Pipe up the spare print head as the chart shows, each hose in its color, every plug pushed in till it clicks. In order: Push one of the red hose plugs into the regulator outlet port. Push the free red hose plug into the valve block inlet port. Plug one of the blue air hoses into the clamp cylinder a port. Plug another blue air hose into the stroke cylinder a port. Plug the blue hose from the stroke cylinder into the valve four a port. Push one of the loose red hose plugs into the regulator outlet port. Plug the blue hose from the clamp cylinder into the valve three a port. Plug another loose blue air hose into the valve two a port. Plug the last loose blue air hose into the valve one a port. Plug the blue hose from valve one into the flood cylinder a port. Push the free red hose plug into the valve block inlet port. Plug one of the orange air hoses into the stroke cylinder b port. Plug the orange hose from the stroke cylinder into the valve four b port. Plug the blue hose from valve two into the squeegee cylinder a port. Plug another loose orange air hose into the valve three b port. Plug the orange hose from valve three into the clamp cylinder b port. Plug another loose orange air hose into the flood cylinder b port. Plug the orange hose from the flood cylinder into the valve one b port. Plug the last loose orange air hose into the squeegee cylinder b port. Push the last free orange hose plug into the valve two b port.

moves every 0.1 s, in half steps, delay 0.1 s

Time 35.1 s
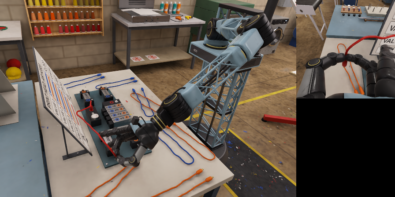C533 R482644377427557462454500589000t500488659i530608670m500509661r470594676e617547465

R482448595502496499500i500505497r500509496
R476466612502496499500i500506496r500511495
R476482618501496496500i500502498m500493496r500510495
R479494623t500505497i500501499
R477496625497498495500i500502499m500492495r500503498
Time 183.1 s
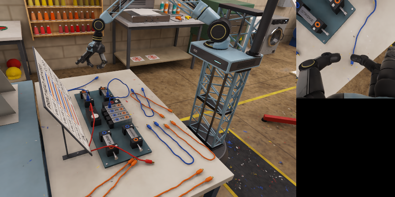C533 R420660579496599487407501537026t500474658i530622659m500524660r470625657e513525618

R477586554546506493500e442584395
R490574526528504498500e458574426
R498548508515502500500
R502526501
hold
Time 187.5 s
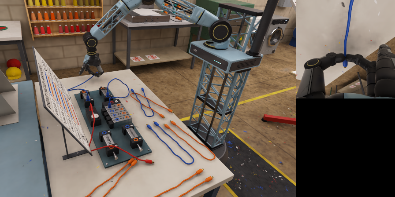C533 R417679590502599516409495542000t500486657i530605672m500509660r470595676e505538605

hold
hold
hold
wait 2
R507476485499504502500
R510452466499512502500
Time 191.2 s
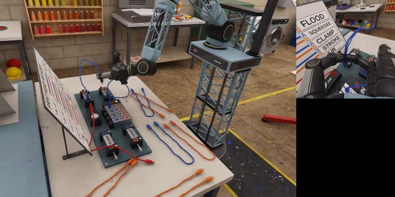C533 R448633498415535540548518586000t500487658i530605672m500508660r470595676e543507519

R557510430529550509500
R562520427530550505500
R558542434527544500500
R548568446521536498500e500658416
R529584467513522500500e510642428
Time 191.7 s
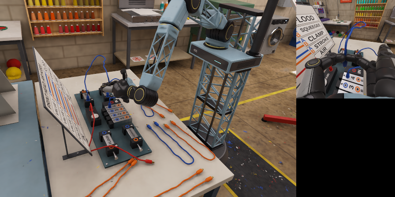C533 R462639483437520575577502564000t500487658i530605672m500508660r470595676e545535497

R513588485m500483489r500499500e508618448
R503578497t500509495m500486491
R499568502t500510494m500484490
R500544500
R502520501t500506497i500502499m500489494r500499501
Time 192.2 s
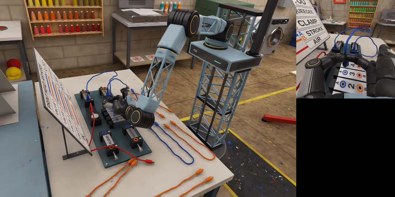C533 R463657481440518578580500561000t500487658i530605672m500508660r470594676e546554490

R503504503500500500500t500505497m500491495
R503500503r500500501
R502500501
hold
hold
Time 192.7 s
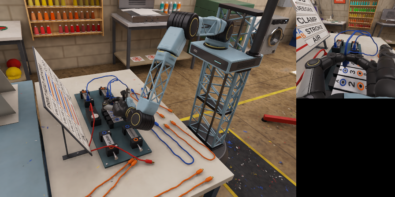C533 R463658481440518578580500560000t500487658i530607671m500508660r470594677e546554490

R500510508
R498520512
R498526512
R500524506
R501522502
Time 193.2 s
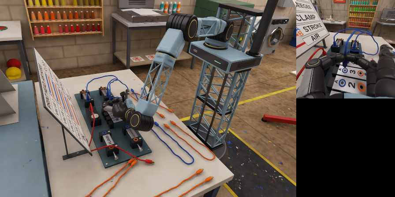C533 R463662483440518578580500560000t500487658i530607671m500508660r470594677e545557490

R502516501
R502512501
R504512501
R506512500
R507510498
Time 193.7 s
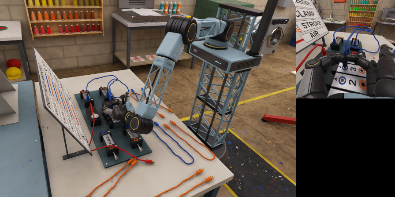C533 R463665482440518578580500560000t500487658i530607671m500508660r470594677e545560489

R507510498t500507496i500501499m500489493r500501499
R505512497t500508495m500487492
Rt500509495m500485491
Rt500508496i500498501m500488493r500503499
R504506501t500508495i500498501m500487492r500505498
Rt500509495m500486492r500506497
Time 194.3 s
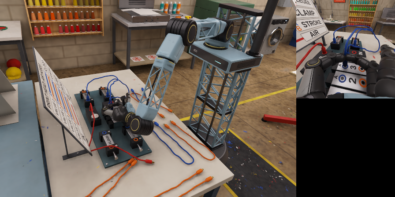C533 R463666482440517578580501560000t500487658i530607671m500508661r470596676e545561489

Rm500485491
R504508499t500510494r500505497
R504510499i500501499m500484490r500506497
R504514499t500511493i500502498m500483489r500506497
R504518501
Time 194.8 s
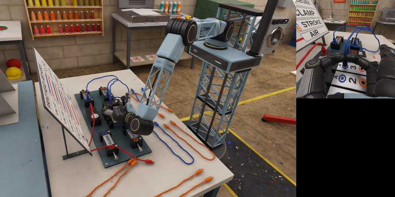C533 R463666482440517578580501560000t500487658i530606671m500508661r470604672e545562489

R504520501t500512493m500482488r500502498
R504522501
R502518501m500481487r500500499
R503518503t500513492m500480486
Ri500499501m500479486r500500501
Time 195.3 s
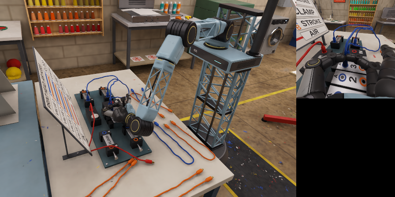C533 R463667482440517578580501560000t500487658i530607670m500508661r470607670e545563489

R501518502
Rt500514491i500498501m500478485r500498501
hold
Rt500515491i500498501m500476484r500498501
hold
Rt500516490i500498501m500475483r500498501
Rt500493505i500494504m500498501r500493504
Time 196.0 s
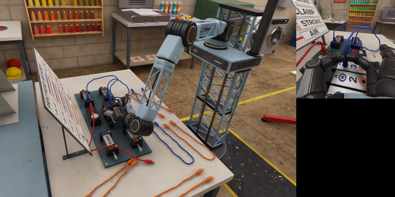C533 R463667482440517578580501560000t500488658i530604671m500508661r470605671e545563489

Rt500469512i500490505m500513504r500490505
Ri500491504m500516507
Rt500467510i500495502m500517507r500492504
Rt500475502i500495501m500518506r500490505
Rt500489500i500495501m500517505r500487506
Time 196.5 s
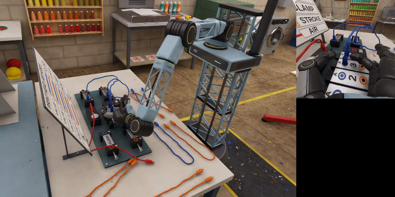C533 R463669482441519578580499560050t500453671i530594676m500527669r470596676e544563489

Rt500498498i500495501m500512503r500486506
Rt500504499i500494501m500505502
Rt500502500i500494501r500490504
Rt500498502i500494501r500494502
Ri500494500r500498501
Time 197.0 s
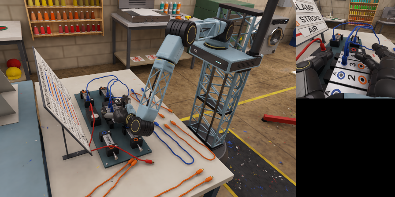C533 R464669482441519578580498561064t500450671i530584678m500538672r470590678e544563489

Ri500494500r500502499
R497506503r500505498
Rr500505498
R506498494497500503500
R518480476492500500500r500500501
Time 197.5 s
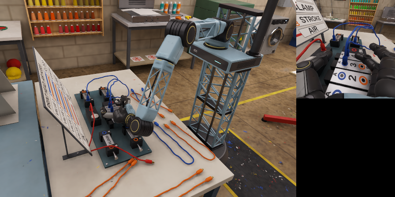C533 R464669482441520578580498560066t500448672i530578678m500538672r470598675e544562489

R523472467478500491500r500496502
R517476472461500476500t500504501m500500501r500495502
R508488486450500464500t500508503m500499504r500497501
R503494490444500456500t500510503m500497504
R505494489443500455500t500510503m500498504
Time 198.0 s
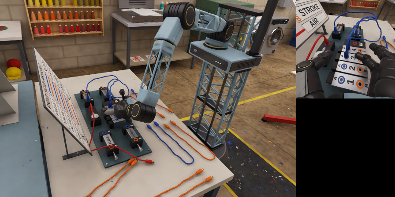C533 R467665475449555566579501561061t500453674i530578678m500538675r470594677e538541501

R505492489442500455500m500499502
R505490491444500456500t500504501e442438608
R502490492446500456500t500503500m500500501e444454608
R504482489448500459500t500502500e450464604
R505470489455500463500e451478600
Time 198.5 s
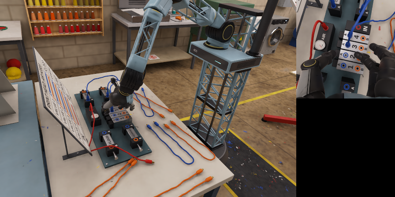C533 R469664470475591532580501560053t500460676i530578678m500537678r470594677e527522527

R505450483465500472500e456490589
R509432478480500483500e471496560
R510422474e492492527
R511424476e505490504
R510444482e506496495
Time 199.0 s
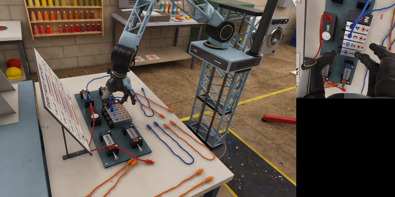C533 R471647464487598517580500560052t500461676i530578678m500537678r470594677e525514540

R505470491
hold
hold
hold
R504470514501492504500t500491498i500518496m500509498r500523487
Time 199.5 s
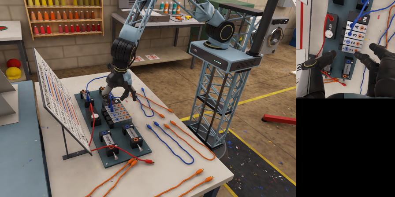C533 R471644463487598517580500560052t500461676i530578678m500537678r470594677e526512540

R507436525504484507500t500495493i500546479m500505493r500531480
R512400543506470514500t500499488m500501488
R515390559511458518500t500506485i500528483m500494485
R517404581516446522500t500509487m500492488
R522428599521440521500t500508492m500491493
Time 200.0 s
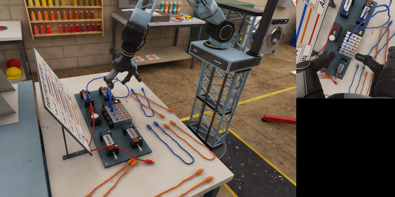C533 R473622475470594517559504581049t500462662i530624658m500535662r470624657e538492551

R526460614524432518500m500490498
R526482621526426516500t500503499m500494500
R526496621529424513500t500503501m500495500
R525500616533424510500t500505502m500497500
R525500610534424506500t500504501m500499499
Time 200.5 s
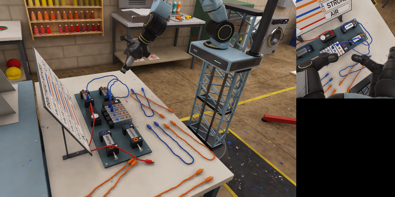C533 R479617503448585511498486599032t500469658i530624657m500525660r470625657e556473567

R524500608535424502500t500507499i500497503m500493497r500498502
R524500608534424498500t500501500i500501500m500499500r500500499
R522502605535426494500t500500499m500498499r500500499
R520510598535432490500t500504498i500498502m500492497r500498502
R519520587531440488500t500501500i500501499m500502501r500505496
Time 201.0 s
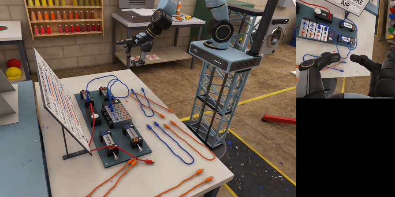C533 R485617529447585500439461569024t500473657i530624658m500521658r470620661e570464580

R517534576529444486500i500501499m500503502r500505496
R514550565528444483500
R514566557529444482500
R509580545529446482500i500502498
R509590532527448479500e394560524
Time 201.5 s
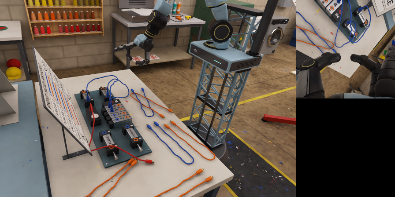C533 R489630544460592499410461520025t500475657i530623658m500524660r470625657e564467587

R508596523528450477500e382574525
R506604521527452475500e377584521
R506610521525452474500e383588492
R506620521523456473500e393590455
R507628519522460475500e402594424
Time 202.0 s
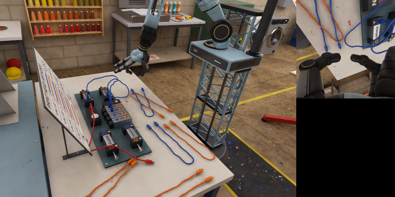C533 R490656550480598506405483474026t500474658i530623659m500524660r470625657e539485587

R505620516517468480500e409594435
R505598512510480488500e427584459
R504562507i500503497e450560480
R504528501502498501500e472534489
R502506499
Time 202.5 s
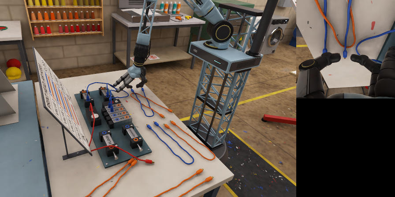C533 R491677552489599511409495459026t500474658i530623659m500524660r470625657e525499577

hold
hold
hold
R501526504496500499500t500502500i500502498m500498500
R497550510494500498500t500505500m500495500
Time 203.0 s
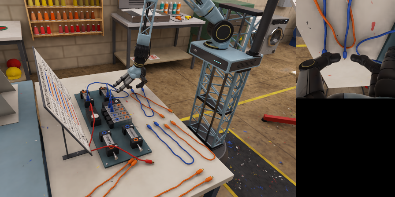C533 R491678552489599511409494459025t500475658i530622659m500523660r470625657e524500577

R497556511t500505498i500501499m500492496r500497502
R496542505498500499500t500500501i500503497m500499500r500499500
R501522502t500501500i500503497m500499500
Rt500504498i500501499m500492497r500498502
Rt500500501i500503497m500500501r500501500
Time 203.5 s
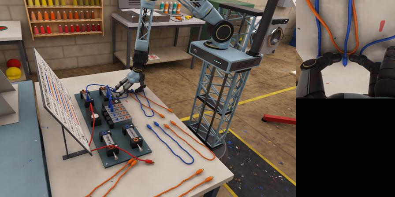C533 R490687553490599509409495459016t500478657i530621660m500518659r470624657e519507576

Rt500502499m500497499r500500501
Rt500499501i500505496m500504502
Rt500502501m500499502r500499501
Rt500504501m500497502
Rt500505501m500496501
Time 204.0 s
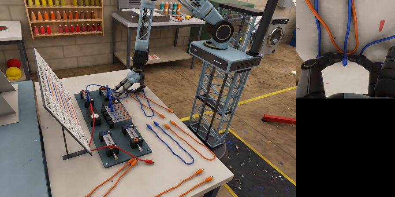C533 R490687553490599509409495459012t500480658i530624657m500516660r470625657e520507576

Rt500505500m500495500
Rt500505500m500494500
hold
Rt500499500m500498500
Rt500503497i500498502m500493496r500498501
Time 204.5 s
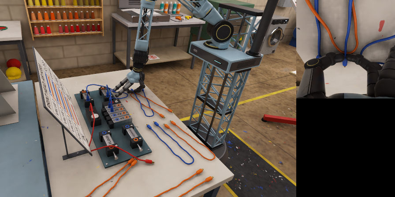C533 R490687553490599509409495459003t500485659i530625657m500511661r470625657e520507576

R504504501t500507496i500494505m500488493r500495504
Rt500510494i500493506m500484490r500492507
R504496501i500492506r500492506
R504480501t500509495i500492506r500492506
R504464501i500492506r500492506
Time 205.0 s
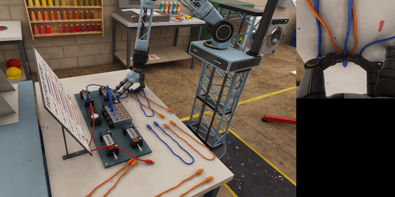C533 R490685553490599509409495459000t500486658i530616664m500509660r470616664e520506576

R503458503t500507497i500492505m500489494r500492505
R503466503t500505497i500492505m500491495r500492505
R502482501i500492505r500492505
Ri500492505r500492505
Rt500506497i500492505r500492505
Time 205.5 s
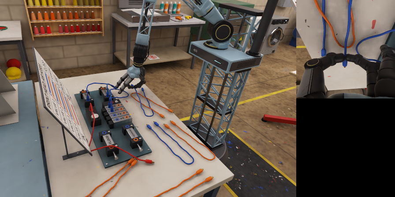C533 R490678553490599509409495459000t500486658i530604672m500509660r470606670e524500581

Ri500493503r500492505
Ri500496502r500506497
Rr500511493
Rr500511493
Rr500511492
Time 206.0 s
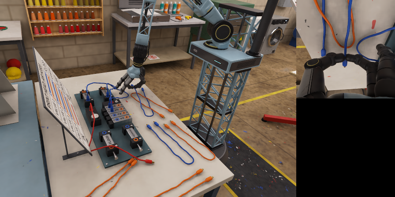C533 R490678553490599509409495459000t500486658i530598675m500509660r470610668e524501581

Rr500511492
Rr500510492
Rr500508493
hold
hold
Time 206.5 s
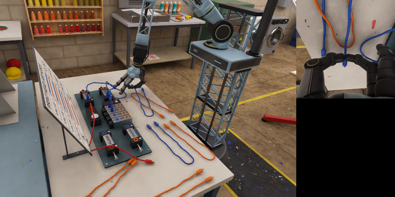C533 R490678553490599509409495459000t500486658i530598675m500509660r470620661e524501581

hold
R501470502
R501436502e526468533
R503402503e545448545
R508394502
R506404500499510502500
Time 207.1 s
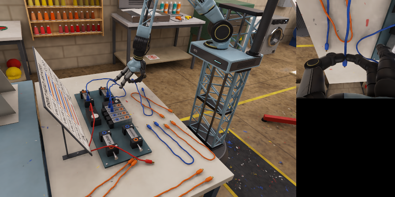C533 R490662553489599509409494459000t500486658i530598675m500509660r470620662e534489588

R508424494499524504500
R517454465498536508500
R524478436497542511500
R526490422496544513500e512494405
R523488425495544517500
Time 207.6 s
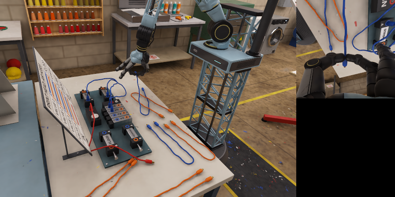C533 R494650543485598511402486487000t500486658i530598675m500509660r470620661e544480579

R522482436494544519500
R522480442494544521500
R519482445494542521500
R516484448493538523500
R513484452493538523500
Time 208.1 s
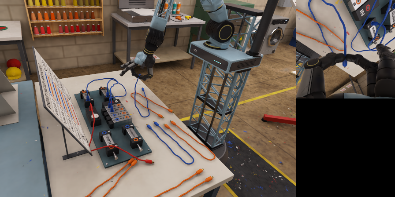C533 R498646528473595514408470525000t500486658i530598675m500509660r470620661e555476559

R510484453492538525500
R506486452492538527500
R504488451489538528500
R503488451489538530500
R496488453486536533500
